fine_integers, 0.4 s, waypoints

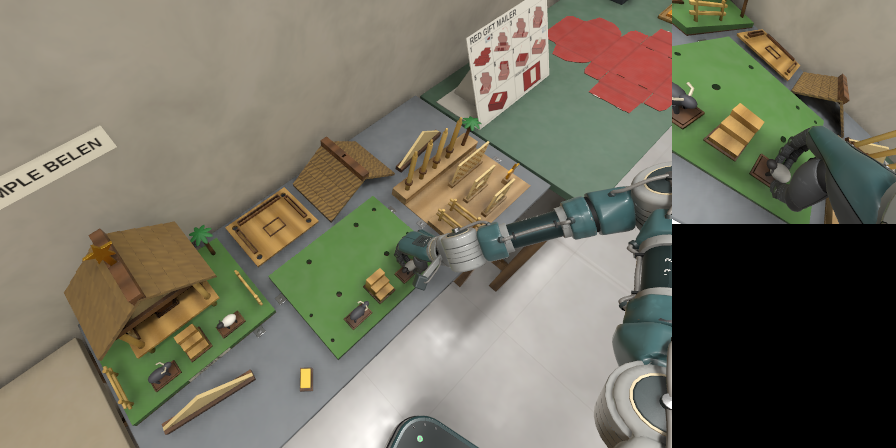R 402 -379 50, -8 -1 -100, 96 -26 -8, 21, tips 15 27 124, 24 63 125, 7 63 126, -10 41 58, -21 39 54. Base. Camera 335 32 897, 29 -42 -86, -84 -54 -2
40179,-37896,4968,-24569,-18823,1050,2089,1523,2700,12434,2359,6289,12526,653,6289,12557,-955,4059,5831,-2101,3869,5406,0,0,0

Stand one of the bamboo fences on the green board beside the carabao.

40308,-37897,6818,-24569,-18827,1029,3489,1518,2199,12430,2353,7155,12525,655,7153,12558,-956,3961,6228,-2118,3865,5604,6,-14,1
